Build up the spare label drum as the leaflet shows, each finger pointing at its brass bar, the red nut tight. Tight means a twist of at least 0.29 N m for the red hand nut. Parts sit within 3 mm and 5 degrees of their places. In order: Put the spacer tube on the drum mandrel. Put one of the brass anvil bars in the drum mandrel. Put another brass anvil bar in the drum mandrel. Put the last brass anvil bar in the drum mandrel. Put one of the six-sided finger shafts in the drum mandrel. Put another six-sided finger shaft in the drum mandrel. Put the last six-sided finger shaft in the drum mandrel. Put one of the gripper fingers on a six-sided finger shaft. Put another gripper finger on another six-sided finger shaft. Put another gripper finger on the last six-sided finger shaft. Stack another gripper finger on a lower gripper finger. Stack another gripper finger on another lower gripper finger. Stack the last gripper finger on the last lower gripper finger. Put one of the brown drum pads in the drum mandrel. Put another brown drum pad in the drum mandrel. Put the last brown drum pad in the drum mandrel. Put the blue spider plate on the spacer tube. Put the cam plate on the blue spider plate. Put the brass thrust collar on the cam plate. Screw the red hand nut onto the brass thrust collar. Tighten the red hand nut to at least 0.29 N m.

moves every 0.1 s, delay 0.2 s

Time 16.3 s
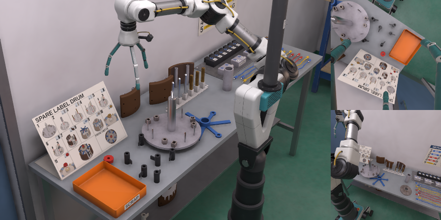C535 R469756665500600500436500423175t500404700i583548700m417548700e552701701

R506498506t500503500i498499500m502499500
R512498514t500508500i493496500m507496500
R522502528t500512500i490494500m510494500
R530507539t500511500i490495500m510494500e527493546
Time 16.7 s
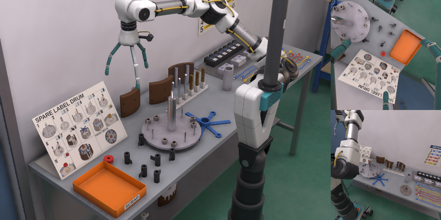C535 R470755666500600500436500423175t500406700i582547700m418547700e553700704

R538513550t500511500i491495500m509495500e535495556
R542517556t500511500i491495500m510495500e541498559
R545520559t500511500i491494500m509495500e544503560
R545522560t500511500i491494500m509494500e545506557
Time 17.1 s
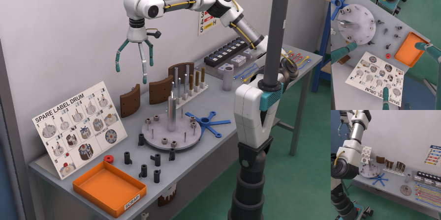C535 R478758678500600500436500423148t500420700i570541700m430540700e561698716

R545523559t500511500i491494500m509494500e546510554
R544523558t500511500i490495500m510494500e547513550
R544524558t500511500i490495500m510495500e548516546
R543524557t500511500i490495500m510495500e549518542
